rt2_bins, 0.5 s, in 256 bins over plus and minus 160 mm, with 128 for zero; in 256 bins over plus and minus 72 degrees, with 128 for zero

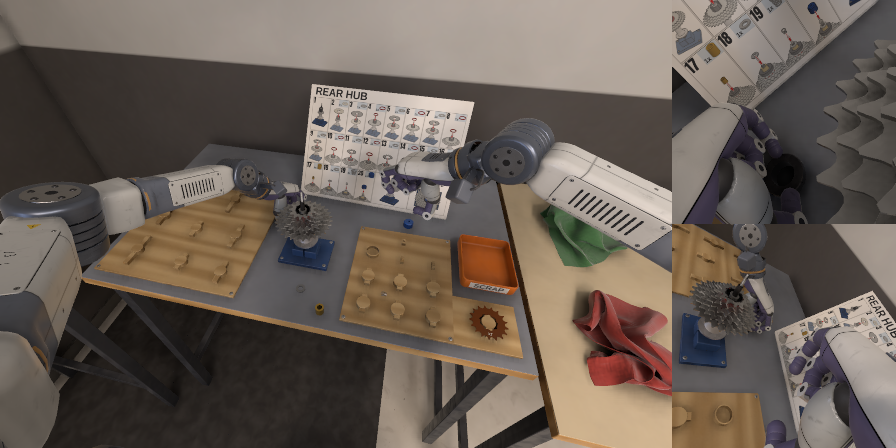R 590 -4 196, 10 18 -98, 49 85 21, 30, tips 16 16 107, 16 79 108, 6 44 75, -10 40 66, -21 39 60. L 694 266 0, -7 -19 -98, -94 34 0, 20, tips 17 -22 107, 17 -69 108, 6 -45 65, -10 -42 58, -22 -42 52. Base. Head 13 45. Camera 129 18 591, 68 16 -71, 23 -97 0

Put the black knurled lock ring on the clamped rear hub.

0 128 128 128 128 128 128 174 128 128 128 128 128 128 128 128 128 128 128 128 128 128 128 122 123 187 128 128 128 242 128 128 128 128 128 128 128 128 127 127 127 127 128 128 128 128 128 128 128 128
